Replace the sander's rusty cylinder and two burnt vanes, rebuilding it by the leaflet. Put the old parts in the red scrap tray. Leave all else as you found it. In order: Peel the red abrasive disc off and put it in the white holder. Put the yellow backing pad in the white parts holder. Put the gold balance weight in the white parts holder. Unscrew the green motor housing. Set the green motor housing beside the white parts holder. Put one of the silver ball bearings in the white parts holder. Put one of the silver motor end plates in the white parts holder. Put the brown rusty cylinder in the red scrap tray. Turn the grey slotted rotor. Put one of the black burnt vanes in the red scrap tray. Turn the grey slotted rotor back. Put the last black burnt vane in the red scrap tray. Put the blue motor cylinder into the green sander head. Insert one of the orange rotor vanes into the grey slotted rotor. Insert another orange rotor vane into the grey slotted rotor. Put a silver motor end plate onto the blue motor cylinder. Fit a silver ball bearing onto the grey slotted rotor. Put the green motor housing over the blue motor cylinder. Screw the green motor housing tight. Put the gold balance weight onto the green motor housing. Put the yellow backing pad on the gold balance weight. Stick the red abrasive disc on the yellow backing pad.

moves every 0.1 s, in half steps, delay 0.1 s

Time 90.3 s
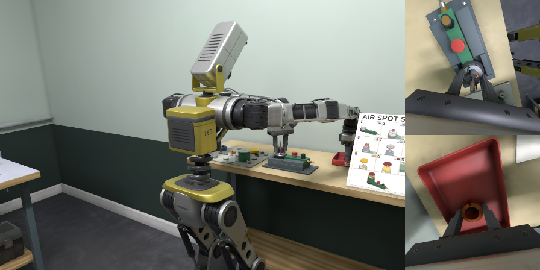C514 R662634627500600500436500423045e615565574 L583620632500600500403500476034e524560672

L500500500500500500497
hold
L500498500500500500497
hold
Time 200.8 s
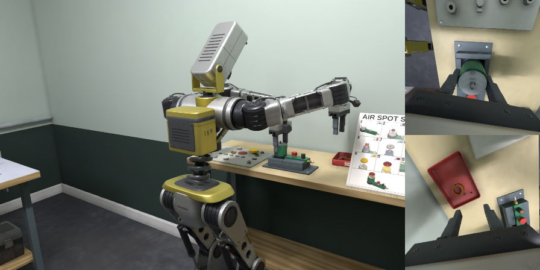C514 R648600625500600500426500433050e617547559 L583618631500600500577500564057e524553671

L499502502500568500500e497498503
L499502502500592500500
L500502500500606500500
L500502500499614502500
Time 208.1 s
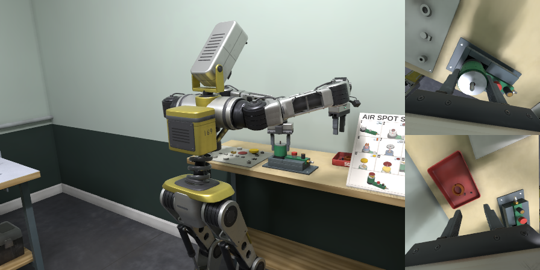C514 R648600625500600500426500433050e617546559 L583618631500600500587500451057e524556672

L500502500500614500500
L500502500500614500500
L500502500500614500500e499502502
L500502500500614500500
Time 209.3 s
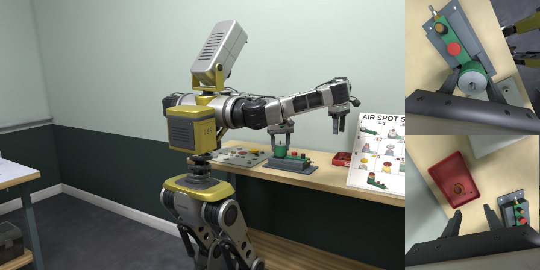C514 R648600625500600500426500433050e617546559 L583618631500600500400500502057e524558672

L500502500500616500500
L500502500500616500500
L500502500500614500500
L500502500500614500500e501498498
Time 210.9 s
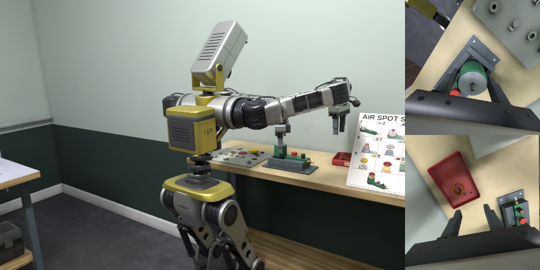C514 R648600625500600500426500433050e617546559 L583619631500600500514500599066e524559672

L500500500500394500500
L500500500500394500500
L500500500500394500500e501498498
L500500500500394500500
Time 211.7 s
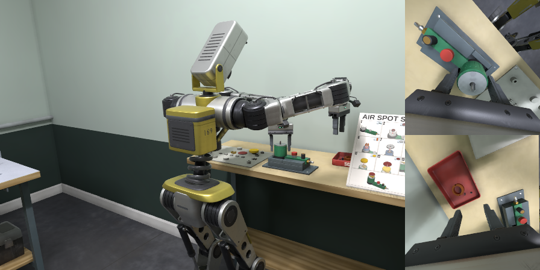C514 R648600625500600500426500433050e617546559 L583619631500600500400500509066e524558672

L500500500500392500500
L500500500500392500500e501494498
L500500500500394500500
L500500500500394500500
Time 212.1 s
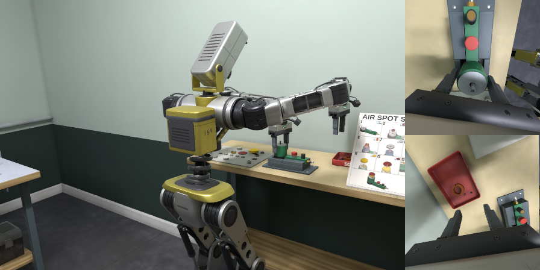C514 R648600625500600500426500433050e617546559 L583619631500600500425500433066e524558672

L500500500500394500500e501494498
L500500500500394500500
L500500500500394500500
L500500500500394500500
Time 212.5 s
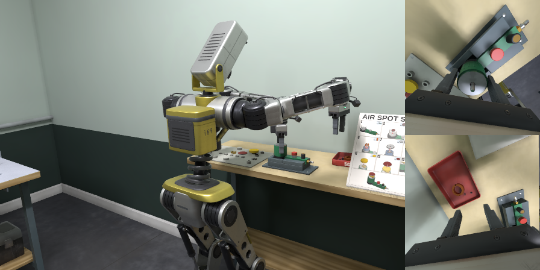C514 R648600625500600500426500433050e617546559 L583619631500600500498500400066e524557672

L500500500500394500500e501494498
L500500500500396500500
L500500500500410500500
L500500500500428500482e501496498
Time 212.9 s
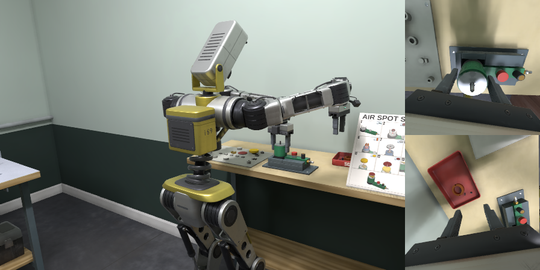C514 R648600625500600500426500433050e617546559 L583619631500600500570500428066e524556672

L500500500500460500500
L500500500500488500500
hold
hold
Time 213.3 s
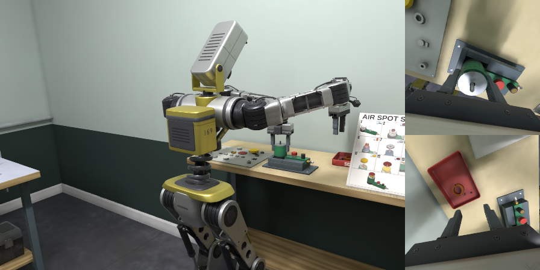C514 R648600625500600500426500433050e617546559 L583619631500600500586500448056e524556672

hold
L500500500500546500500
L500500500500594500500
L500500500500610500500e500502500
L500500500500610500500
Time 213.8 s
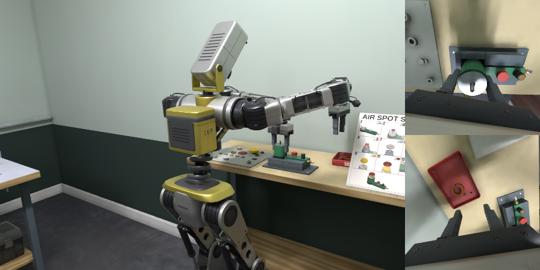C514 R648600625500600500426500433050e617546559 L583619631500600500554500416056e524557672

L500500500500610500500
L500500500500610500500e500500500
L500500500500610500500
L500500500500606500500
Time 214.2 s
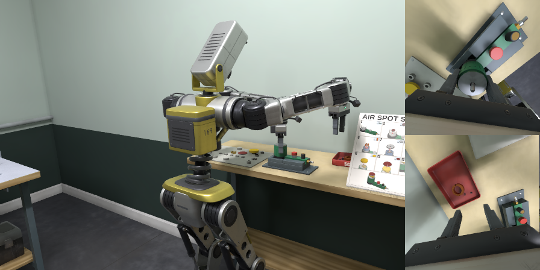C514 R648600625500600500426500433050e617546559 L583619631500600500472500404056e524557672

L500500500500586500500
L500500500500566500500e500500500
L500500500500556500500
L500500500500554500500
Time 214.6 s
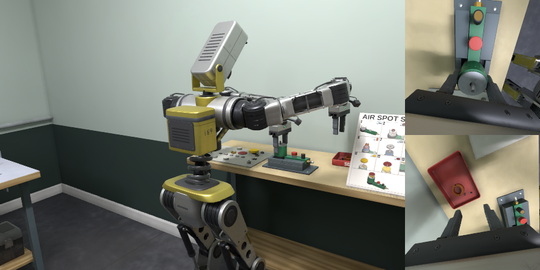C514 R648600624500600500426500433050e617546559 L583619631500600500422500438057e524558672

L500500500500554500500
L500498500500554500500
L500498500500556500500e500498500
L498498499500554500500
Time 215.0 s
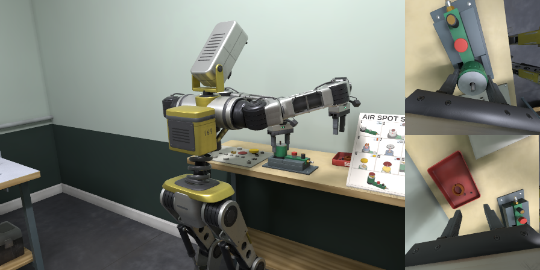C514 R648600625500600500426500433050e616546559 L583619631500600500404500474057e524559672

L497498497500542500500
L500500500500500500500
hold
hold
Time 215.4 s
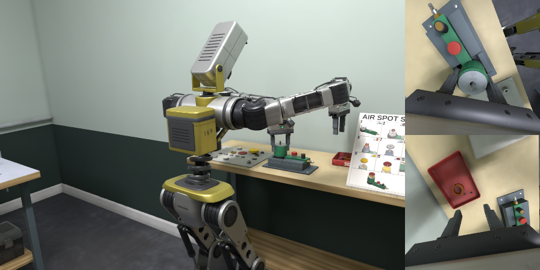C514 R648600625500600500426500433050e617546559 L583619631500600500401500488057e524559672

hold
hold
L502500501501498498515
hold
hold
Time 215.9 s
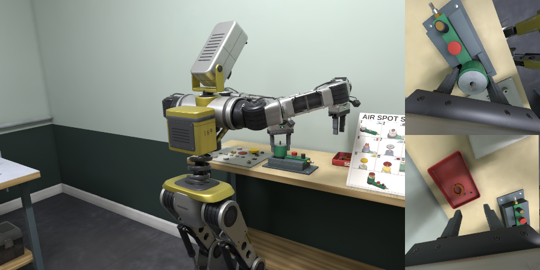C514 R648600625500600500426500433050e616546559 L583619631500600500401500488072e524559672

hold
hold
L500488500
L500468500
L498440499
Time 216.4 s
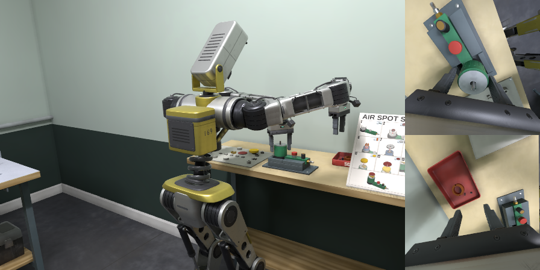C514 R648600625500600500426500433050e617546559 L583618632501600500401501487072e524558673

L498416499
L482426522500492500500e483458517
L456460552500480500500e457472550
L435492576500472500500e436494572
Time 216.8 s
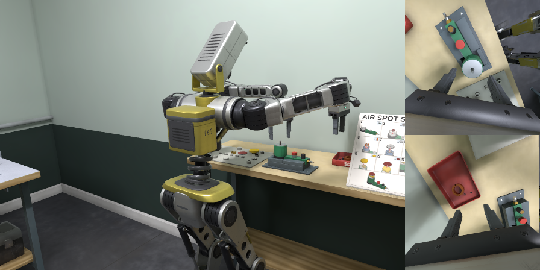C514 R648600624500600500426500433050e616546559 L582603633501600501401501485072e522551674

L425514589499470502460e420508579
L422526594499468502460e410512576
L422532593500466500460e405512567
L422530594500466500488
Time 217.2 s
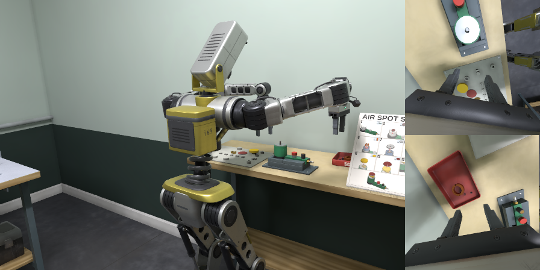C514 R648600625500600500426500433050e617546559 L566604652501600500407501462042e505551691

L420528592499466502500
L420528592500468503500
L422530594502468501500
L425530589500468500500
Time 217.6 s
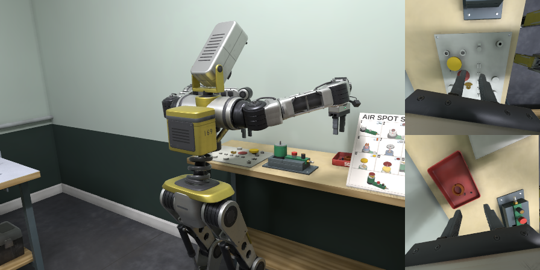C514 R648600625500600500426500433050e616546559 L548610672501600500420501440030e481555702

L428530583499470502500e410510509
L447544562500478503500
L472566534502488501500
L489568514500494500500
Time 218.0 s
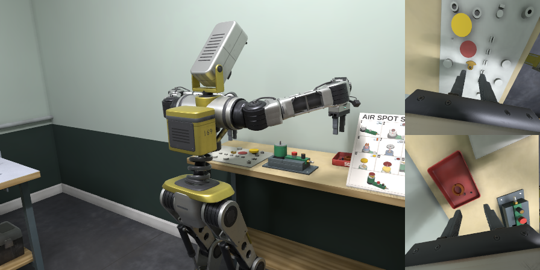C514 R648600625500600500426500433050e616546559 L533618690501600500435500424030e462558704

L496552505
L500532500
hold
hold
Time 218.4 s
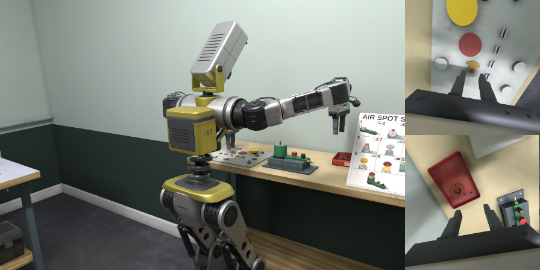C514 R648600625500600500426500433050e616546559 L531630691501600500437500422030e461563704

hold
hold
L503510503500504500500
L506520505500508500500
L503522503
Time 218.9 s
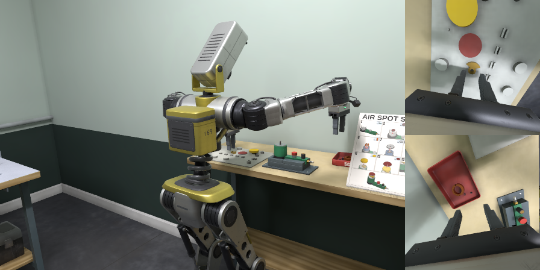C514 R648600624500600500426500433050e616546559 L531631692501600500436501423030e461564704

L502518501
L500512500
hold
hold
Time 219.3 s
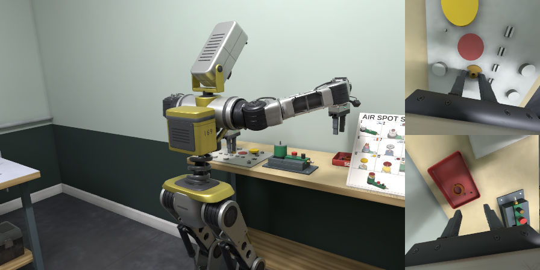C514 R648600625500600500426500433050e616546559 L532635692501600500434500425030e462566704

L500498500500500500480
hold
hold
hold
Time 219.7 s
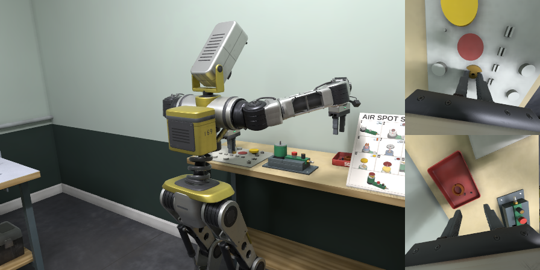C514 R648600625500600500426500433050e616546559 L532635692501600500434500425018e462566704

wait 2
L500482500
L500462500
L500442500e496468502
L503428497
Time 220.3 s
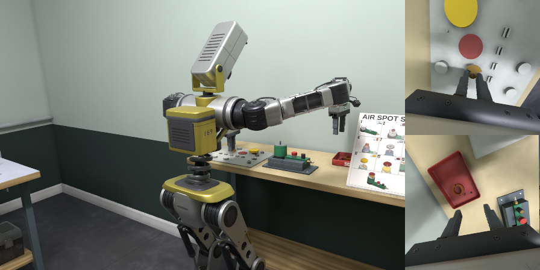C514 R648600625500600500426500433050e616546559 L532631692501600500434501425018e461564704

L514428483
L528438466
L548456441
L563472422
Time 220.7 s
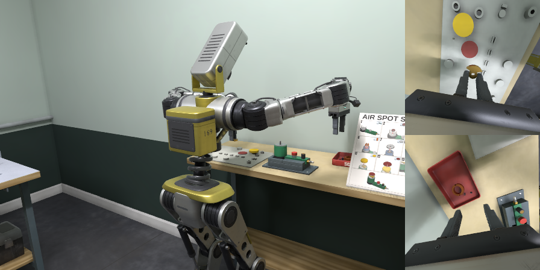C514 R648600625500600500426500433050e616546559 L535616688501600500434501425018e464557704

L569478415
L572478411e598480474
L572476411
L572476411
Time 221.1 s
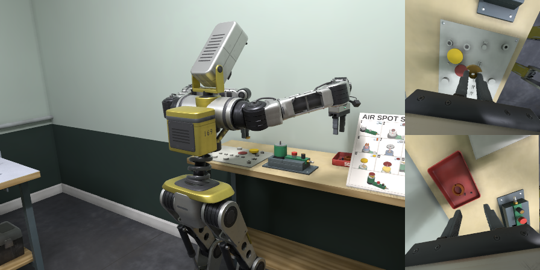C514 R648600625500600500426500433050e616546559 L550610670500600500434500425018e485554701

L571478413
L571478413500498500500
L571478413
L569478415e578484429
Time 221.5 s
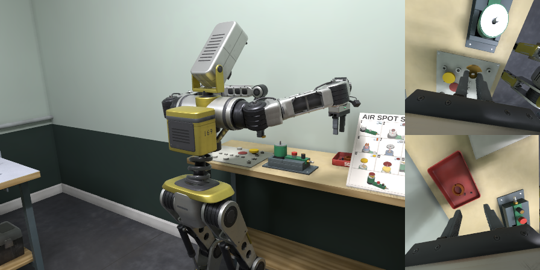C514 R648600625500600500426500433050e616546559 L566605650500600500435500424018e506551690

L562486424e561486434
L549496439
L529512464
L513522484
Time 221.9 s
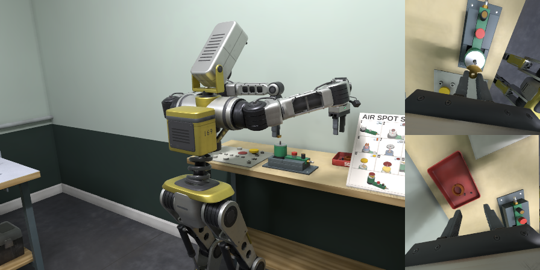C514 R648600624500600500426500433050e616546559 L580602634499600500435500424018e521549675

L504518495
hold
L500502500
hold
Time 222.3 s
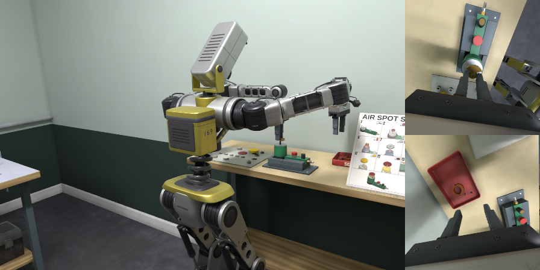C514 R648600625500600500426500433050e616546559 L582605631500600500435500424018e523551673

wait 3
L502500501
L502504501
L502508501
L500510500
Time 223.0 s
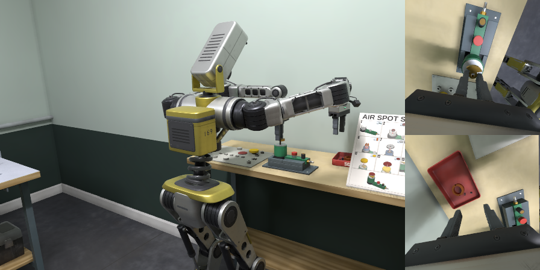C514 R648600625500600500426500433050e616546559 L582606632500600500435500424018e523551673

L500510500
L500510500
L499512502
L499512502
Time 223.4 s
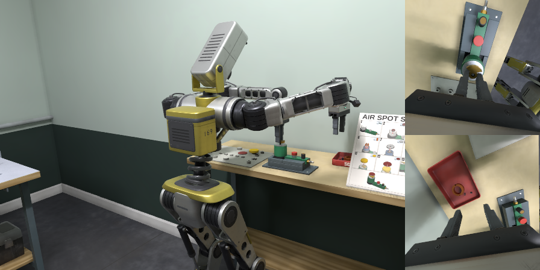C514 R648600625500600500426500433050e616546559 L582608632500600500435500424018e523552673

L500510500
L500508500
hold
hold
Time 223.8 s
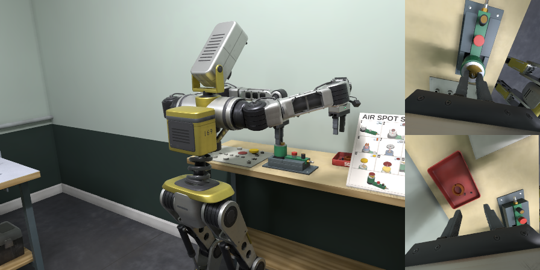C514 R648600625500600500426500433050e616546559 L582610632500600500435500424018e523554673

hold
hold
hold
L500502500500500500512
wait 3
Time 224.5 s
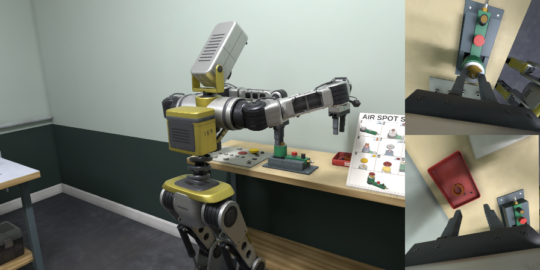C514 R648600625500600500426500433050e616546559 L582610632500600500435500424030e523554673

L500490500
L500472500
L497456507
L490446522
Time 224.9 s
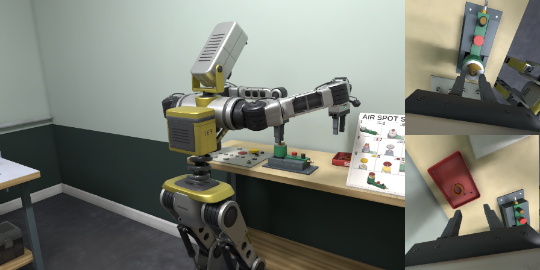C514 R648600625500600500426500433050e616546559 L582606632500600500435500424030e523552673

L479462548e471476533
L467502576e453498555
L460530597500500500534e439516566
L458538600e438520561
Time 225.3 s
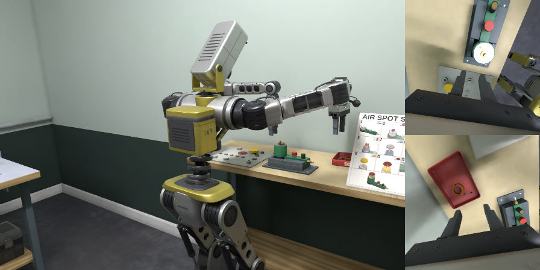C514 R648600624500600500426500433050e617546559 L576602645500600500435500424030e516549681

L456538598e435522555
L458538600e435522548
L459538598e436518541
L460536594
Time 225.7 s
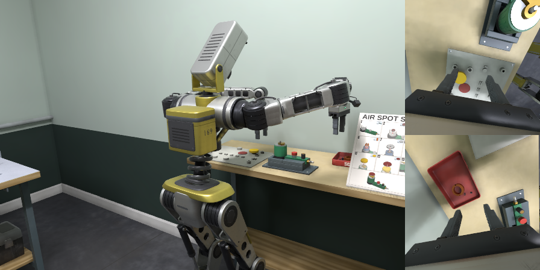C514 R648600625500600500426500433050e616546559 L566611667500600500435500424064e501554693

L467544576
L479560548
L490560522
L497546507
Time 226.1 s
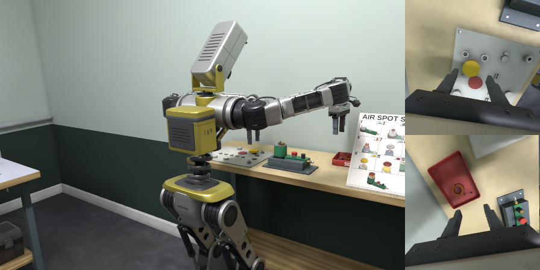C514 R648600625500600500426500433050e617546559 L560622681500600500435500424064e490559699

L499528502
hold
hold
hold
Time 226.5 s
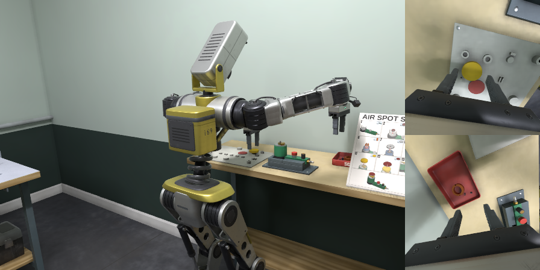C514 R648600625500600500426500433050e617546559 L559627682500600500435500424064e490563699

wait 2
L504514501
L506528502
L502532501
L500528500
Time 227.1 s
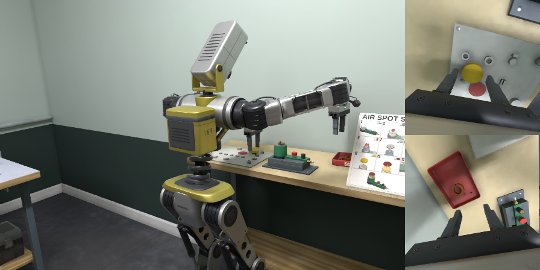C514 R648600625500600500426500433050e617546559 L560630682500600500435500424064e491564699

L500518500
hold
hold
L500500500500500500476
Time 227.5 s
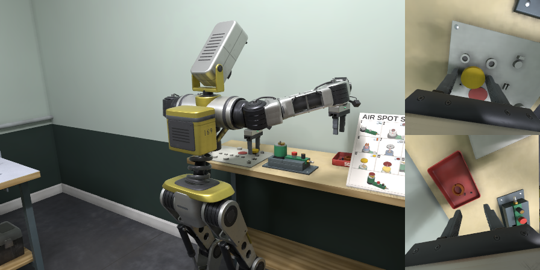C514 R648600625500600500426500433050e617546559 L560634682500600500435500424064e491567698

hold
hold
hold
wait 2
L500480500e502482501
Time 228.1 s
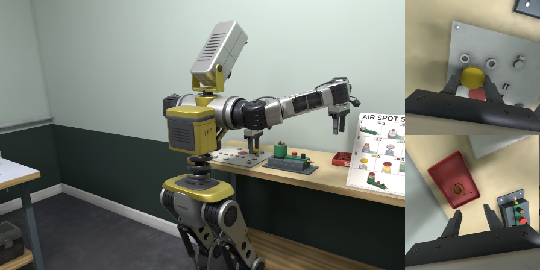C514 R648600625500600500426500433050e617546559 L560634682500600500435500424049e491567698

L500458500
L500436500
L501424496
L509428476
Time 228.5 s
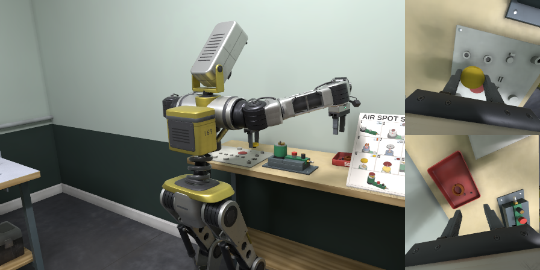C514 R648600625500600500426500433050e616546559 L560623682500600500435501424049e490562699

L521438452
L533452424
L542462403e567474462
L546466396
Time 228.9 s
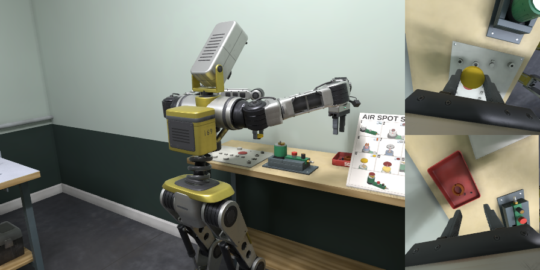C514 R648600625500600500426500433050e616546559 L566611669500600500435500424049e497556696

L544468394
L544468394
L545470397
L540476406e557482436
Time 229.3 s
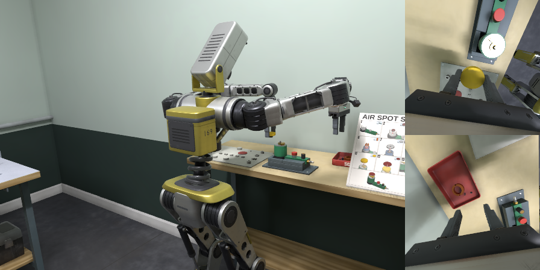C514 R648600625500600500426500433050e616546559 L576603646500600500435500424049e513551684

L533488421e547488443
L521508452e525500466
L509524479
L504518495
